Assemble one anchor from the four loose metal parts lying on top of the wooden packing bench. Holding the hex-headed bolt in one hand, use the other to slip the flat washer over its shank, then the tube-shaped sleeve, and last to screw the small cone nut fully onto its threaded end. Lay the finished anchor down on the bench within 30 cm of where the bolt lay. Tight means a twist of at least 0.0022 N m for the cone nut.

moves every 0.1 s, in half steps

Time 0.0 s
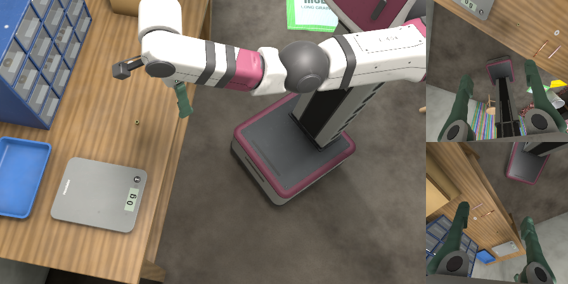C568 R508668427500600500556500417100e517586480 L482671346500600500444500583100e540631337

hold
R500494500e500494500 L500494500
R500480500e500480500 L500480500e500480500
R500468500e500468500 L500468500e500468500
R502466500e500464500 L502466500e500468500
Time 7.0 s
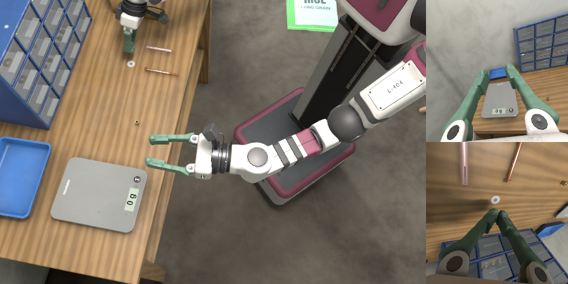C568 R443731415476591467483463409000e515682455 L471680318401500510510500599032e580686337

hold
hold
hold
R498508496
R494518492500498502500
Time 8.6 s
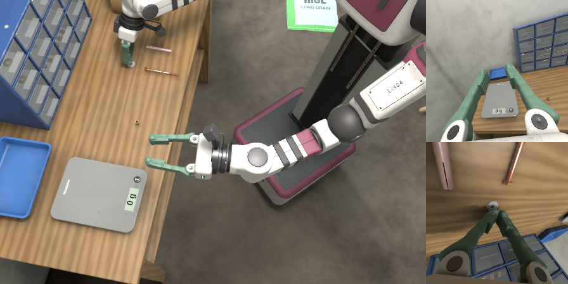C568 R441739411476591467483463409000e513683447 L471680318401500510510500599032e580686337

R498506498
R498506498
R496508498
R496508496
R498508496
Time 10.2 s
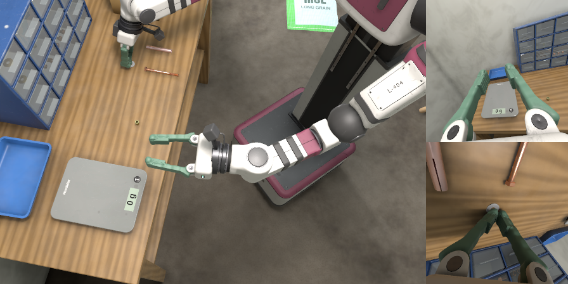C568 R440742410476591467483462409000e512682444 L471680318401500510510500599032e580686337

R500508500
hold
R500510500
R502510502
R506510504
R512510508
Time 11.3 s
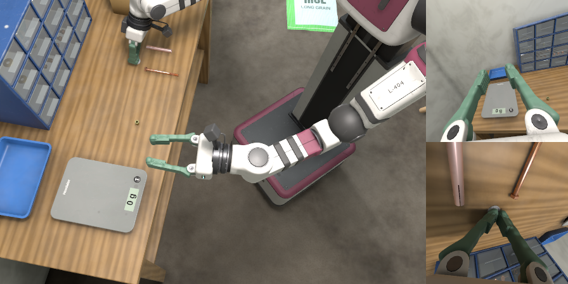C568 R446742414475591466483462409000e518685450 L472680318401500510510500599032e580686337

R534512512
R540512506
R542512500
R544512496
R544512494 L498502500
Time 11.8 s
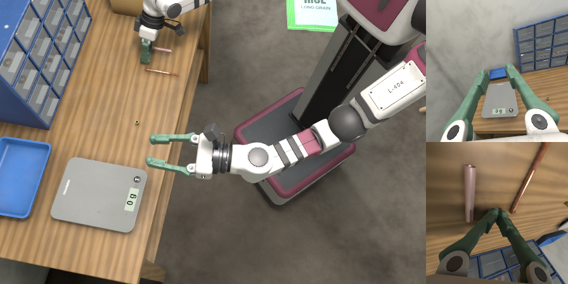C568 R455742415475591467484462409000e527689454 L472680318401500510510500599032e580686337

R542510494
R544510492
R544510494
R544510494
R542510492
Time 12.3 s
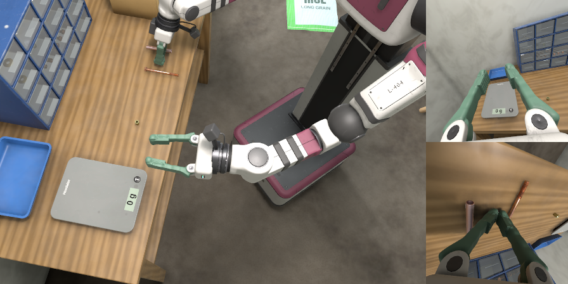C568 R466742413475591467484462409000e537692454 L471680318401500510510500599032e580686337

R542510492
R542510494
R542508494
R544510492
R548510492
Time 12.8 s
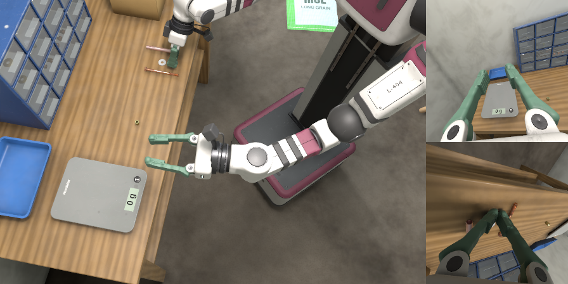C568 R475742411475591467484462409000e547695452 L471680318401500510510500599032e580686337

R548510492
R540510492
R528510494
hold
hold
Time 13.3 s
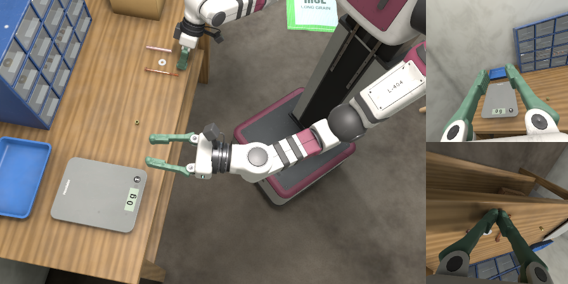C568 R482742410475591467484462409000e553696449 L471680318401500510510500599032e580686337

hold
R506500500500500496510
R502492500500500496508
R488480502506500498500
R472478506514500496500
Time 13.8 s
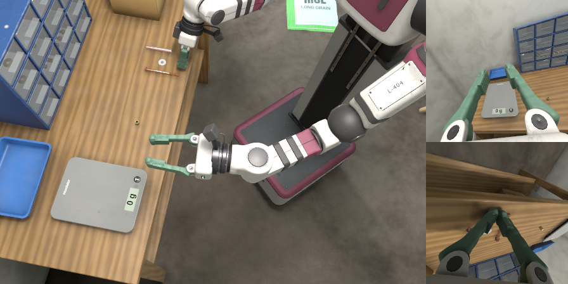C568 R482740410477592468483464408002e551696449 L471680318401500510510500599032e580686337

R456488512524500494500
R446498515532500494500
R442500515534502492500
R444500515534502492500
R454504512526500496500
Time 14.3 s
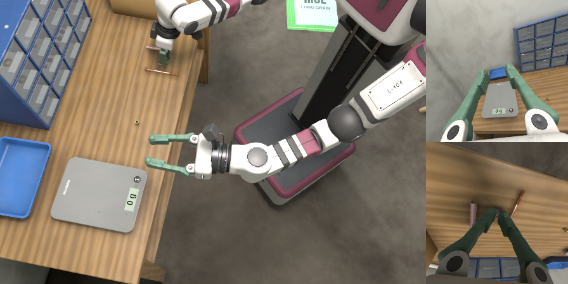C568 R467739413484599496481492402006e532693440 L471680318400500510510500600032e580686337

R464510510516500498500
R476512508
R486512504502500500500
R494508500
hold
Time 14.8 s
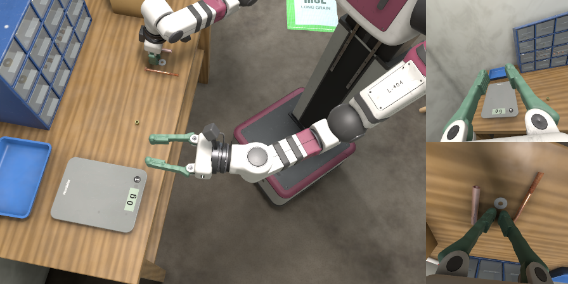C568 R461742415485599503481500402006e526690437 L471680318401500510510500599032e580686337

hold
hold
hold
R498500502500500502500
R496500502
R496500500500500502500
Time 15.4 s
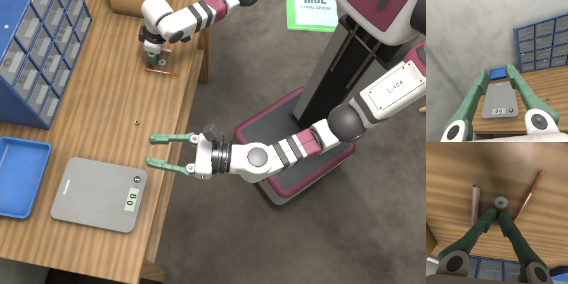C568 R460742415484599503481500402006e526690437 L471680318401500510510500599032e580686337

R494502500500498504500
R496506500
R500508500
R502510500
R502510500
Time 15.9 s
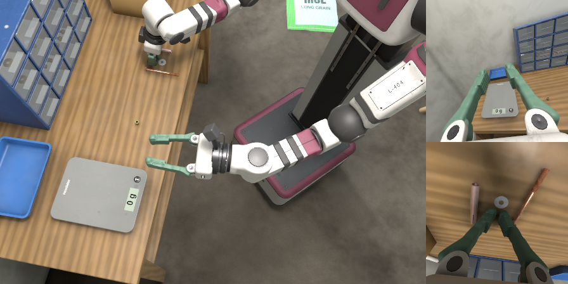C568 R460743415482598503482499402006e526690437 L472680318401500510510500599032e580686337

R500500500
hold
hold
hold
hold
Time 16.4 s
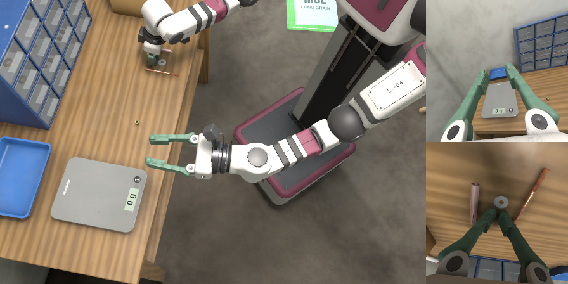C568 R460743415482598503482500402006e526690437 L471680318401500510510500599032e580686337

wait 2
R500504500
R502508500
R502512500
hold
R504510500
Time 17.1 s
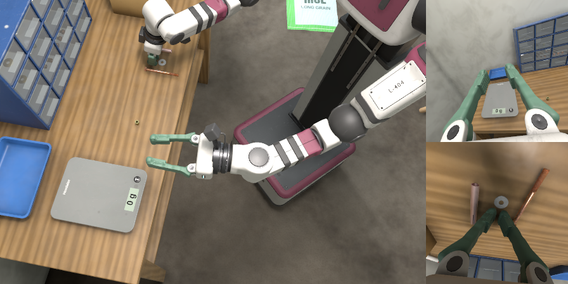C568 R460743415482598503482500402006e526690437 L472680318401500510510500599032e580686337

R506512500
R510512500
R516512500
R522510498
R528512496
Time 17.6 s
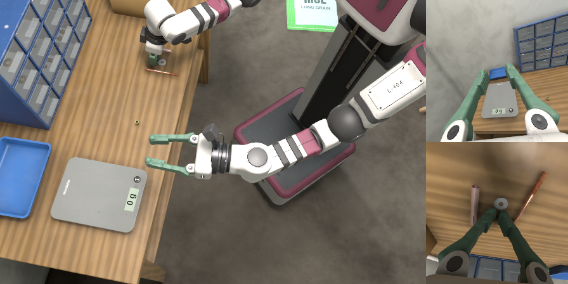C568 R461743415481598503482500402006e528691437 L471680318401500510510500599032e580686337

R532512496500502496500
R536512494
R532510494
R530510496
R530510496
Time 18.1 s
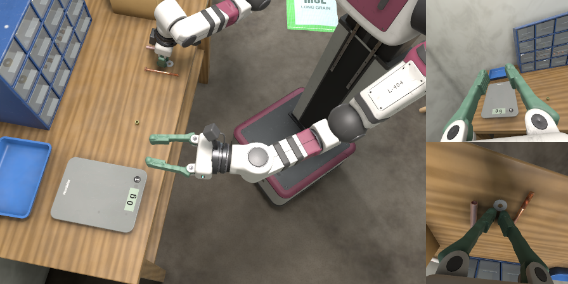C568 R468743414481598503481500402006e534693436 L471680318401500510510500599032e580686337

R530510496
R532510496
R530510496
R528510496
R530510496
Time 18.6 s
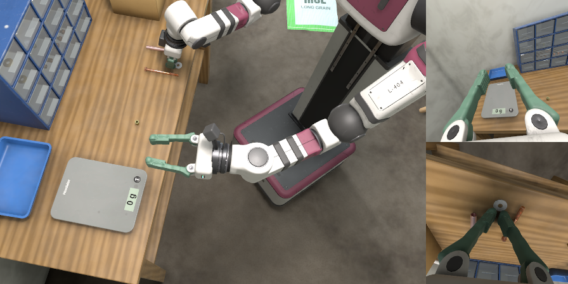C568 R474743413481598503481500402006e541695434 L471680318401500510510500599032e580686337

R530510496
R528510496
R524510496
R518510496
R514510498
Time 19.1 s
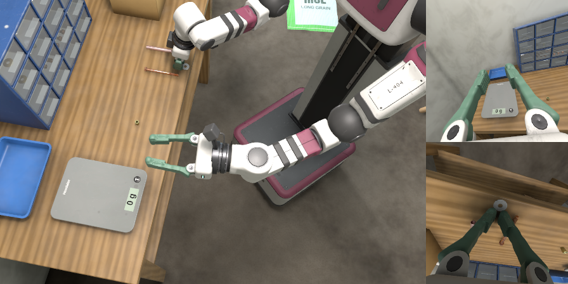C568 R480743412482598503481500402006e546695432 L471680318401500510510500599032e580686337

hold
hold
hold
R504508500
hold
R508506500
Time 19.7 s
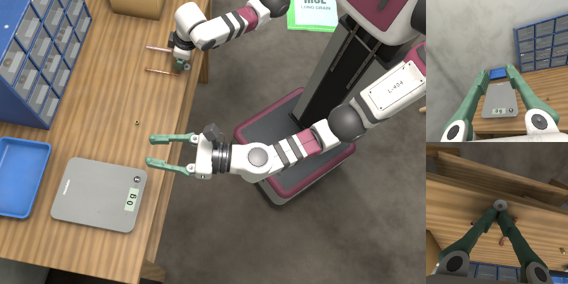C568 R480743411482598503481500402005e546695432 L471680318401500510510500599032e580686337

R510506500
R510506498
R510506498
R510504500
R510504500
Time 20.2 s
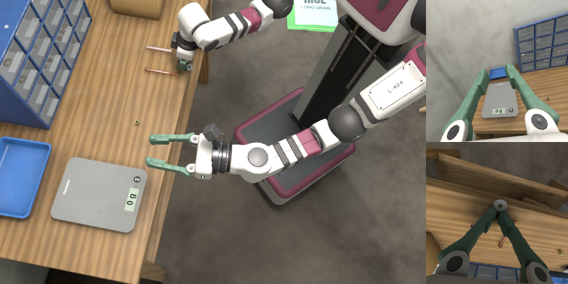C568 R483743411482598503481500402006e548696432 L471680318401500510510500599032e580686337

hold
hold
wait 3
R500502500
R498496500
R492486500
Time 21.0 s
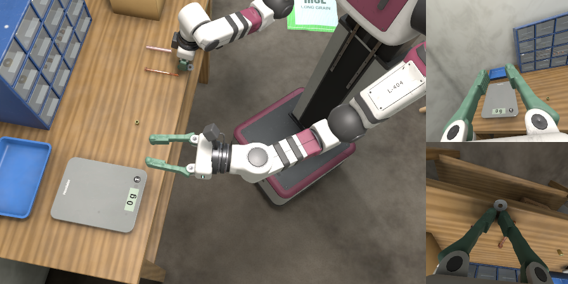C568 R483743411483598503481500402006e549696432 L471680318401500510510500599032e580686337

R486474500500500500518
R480464496500498498500
R468460488498498492500
R446468475496498482500
R430480467496498474500
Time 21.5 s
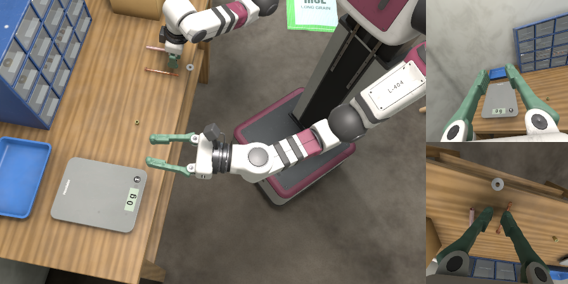C568 R475734408490599502482500402021e534693432 L472680318401500510510500599032e580686337

R444500475496500478500
R470520486498502488500
R490528496
R500526500
R502516500
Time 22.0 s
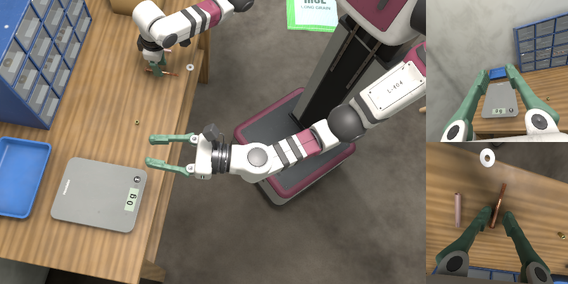C568 R466738405501600500482500402024e522688430 L471680318401500510510500599032e580686337

hold
hold
hold
R500504500
R498508500
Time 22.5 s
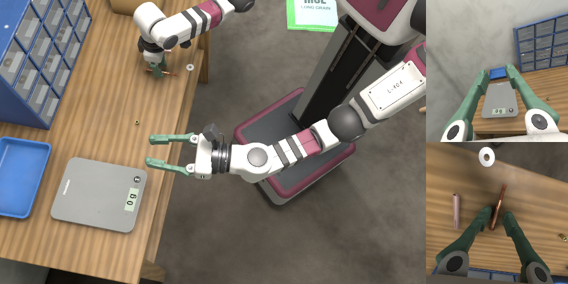C568 R466739405500600500482500402024e522688429 L471680318401500510510500599032e580686337

R496512500
R496514502
R498514502500502502500
R500510500
R502508500
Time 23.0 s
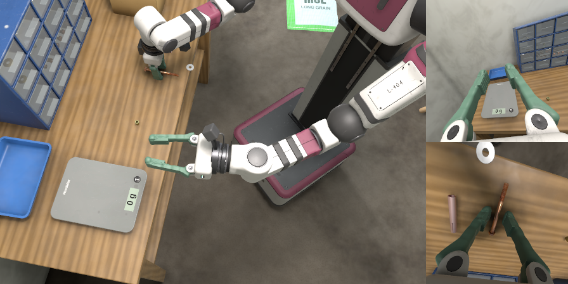C568 R466743405500600500481500402024e522688429 L471680318401500510510500599032e580686337

R502506500
hold
R500508500
hold
hold
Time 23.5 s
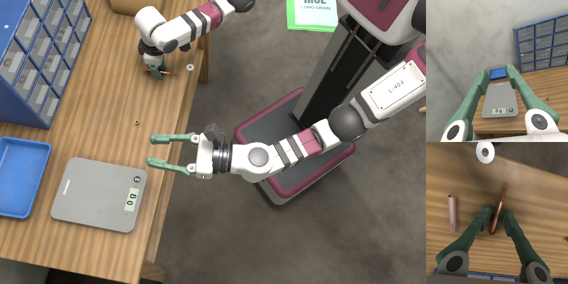C568 R466743405499600500481500402024e522688429 L472680318401500510510500599032e580686337

R502508500500500498490
R502508500500500498490
R502508500500500500490
hold
hold
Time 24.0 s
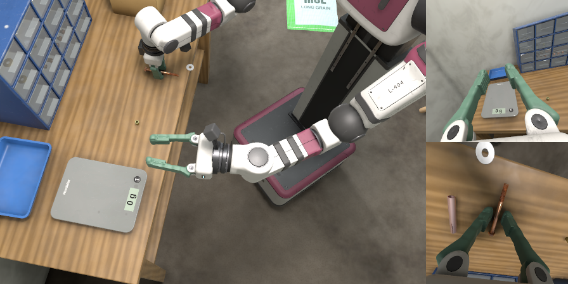C568 R466743405499600500481500402015e522688429 L472680318401500510510500599032e580686337

R500506500500500498482
hold
hold
hold
hold
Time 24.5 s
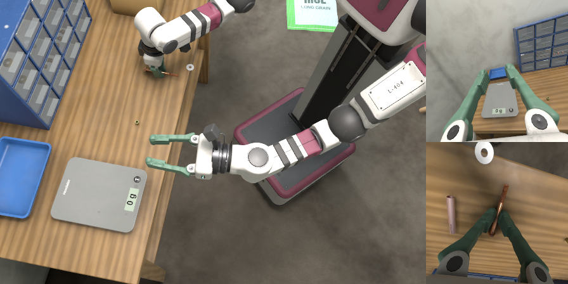C568 R466743404500600500481500402006e522688429 L471680318401500510510500599032e580686337

hold
hold
hold
hold
R500494502
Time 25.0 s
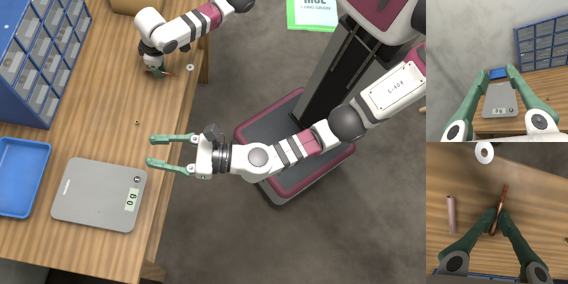C568 R466743405500600500481500402005e522688429 L471680318401500510510500599032e580686337

R500482502
R500468500
R500456496496500502500
R500444486488502510500
R500436478478506518500
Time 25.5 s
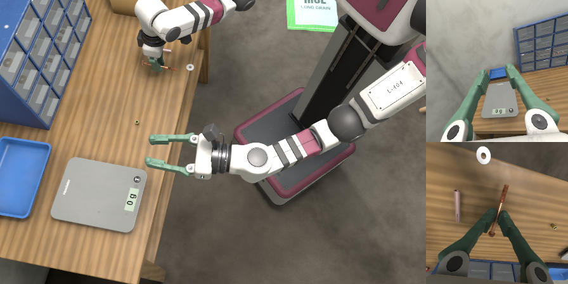C568 R466732403494600494480492402005e523688431 L471680318401500510510500599032e580686337

R500426466466508526500
R500418454456510530500
R499408442450512527500
R501400434446514523500
R503404426442518513500
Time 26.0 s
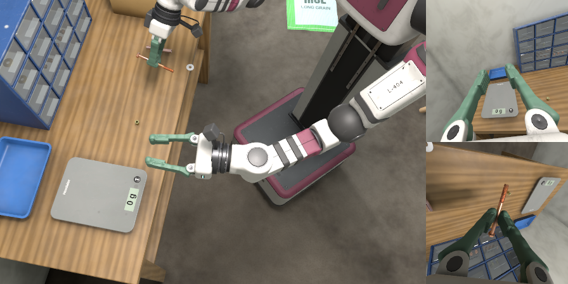C568 R466707388468583455476447419005e530692437 L471680318401500510510500599032e580686337

R505412416440518501500
R505420412440516491500
R507422412440516483500
R507422412440514477500
R509424412442510473500
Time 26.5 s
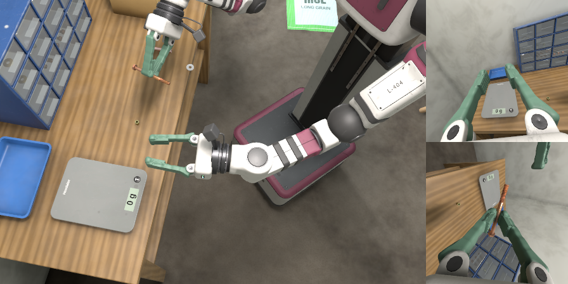C568 R467685364468552421455418464005e530692432 L471680318400500510510500600032e580686337

R509426414444508467500
R507428416448506463500
R507428418450502459500
R509428418452500456500
R509430422456498454500
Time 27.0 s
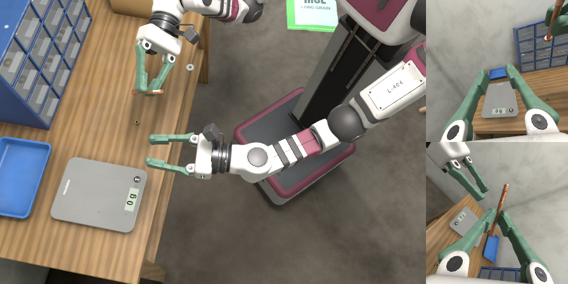C568 R470664341479520404425434503005e526688421 L471680318400500510510500600032e580686337

R509436424459496450500
R507458426465496446500
R507482430471494442500
R507500434475494440500
R505512440481496442500
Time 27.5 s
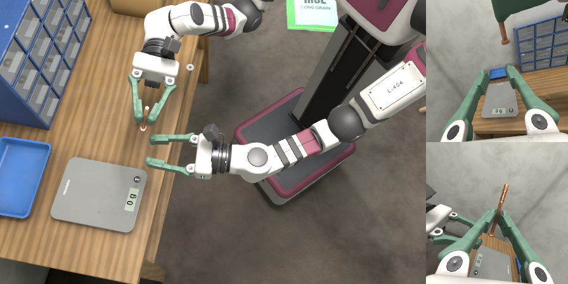C568 R472657321489500401402484511005e524683410 L471680318400500510510500600032e580686337

R504522458490496460500
R502530478494498478500
R500530492
R500524498500500498500
R502514500
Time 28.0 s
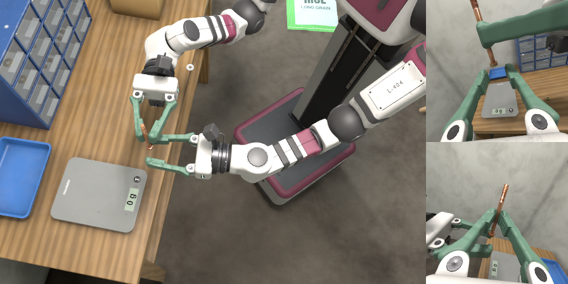C568 R472664317490497401401500510005e526683407 L471680318401500510510500599032e580686337

hold
hold
hold
R498504502
R496506502
R496510502498500500500
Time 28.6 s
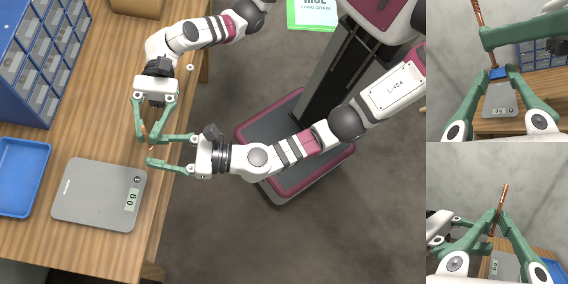C568 R472665317490497401401500510005e525683408 L471680318401500510510500599032e580686337

R496512500
R498512500
R500508500
hold
hold
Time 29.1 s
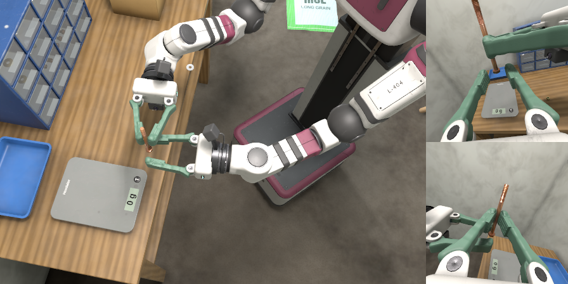C568 R471667317490496401401500510005e525683409 L471680318401500510510500599032e580686337

hold
L500500500500500500468
hold
hold
hold
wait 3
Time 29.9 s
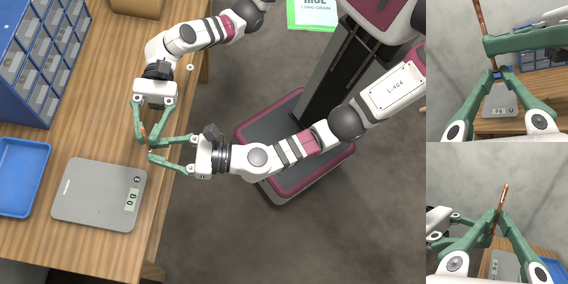C568 R471667317490496401401500510005e525683409 L471680318401500510510500599012e580686337

hold
hold
hold
hold
hold
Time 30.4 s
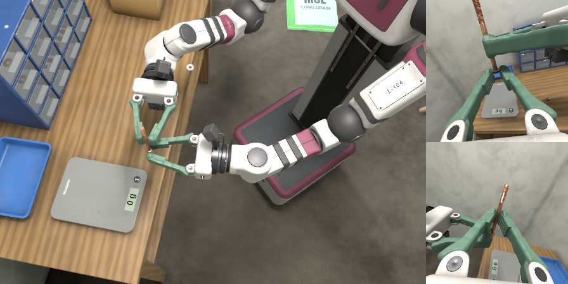C568 R471667317490496401401500510005e525683409 L471680318401500510510500599011e580686337

hold
hold
R500500500500500500518
hold
hold
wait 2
